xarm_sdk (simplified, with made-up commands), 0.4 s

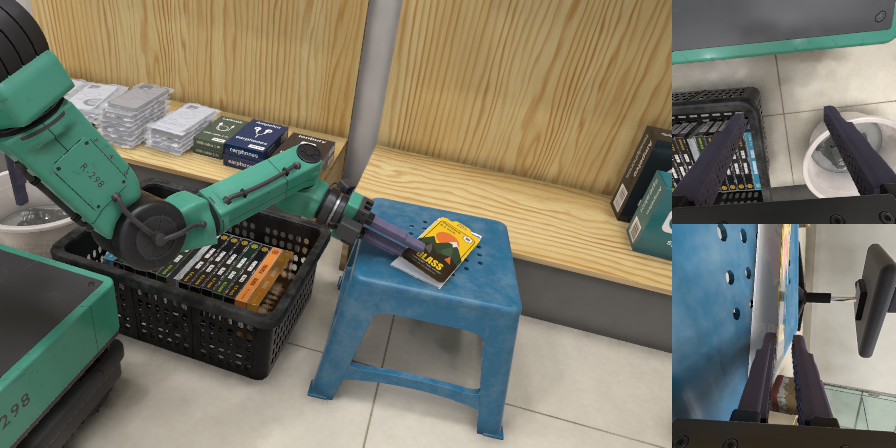R 433 -620 287, 4 -96 -29, -10 -29 95, 16. L 277 62 296, 0 0 -100, 0 100 0, 80. Camera -315 -632 796, 82 17 -55, 28 -95 12
right.set_servo_cartesian([433.5, -620.4, 286.9, 106.8, -6.0, 0.8])
right.set_gripper_position(169)
left.set_servo_cartesian([276.9, 61.9, 295.8, 179.9, -0.1, 180.0])
left.set_gripper_position(850)

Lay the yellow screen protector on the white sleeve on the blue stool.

right.set_servo_cartesian([433.9, -618.6, 289.7, 111.1, -6.1, 0.3])
left.set_servo_cartesian([276.8, 62.0, 295.8, 180.0, 0.0, 180.0])
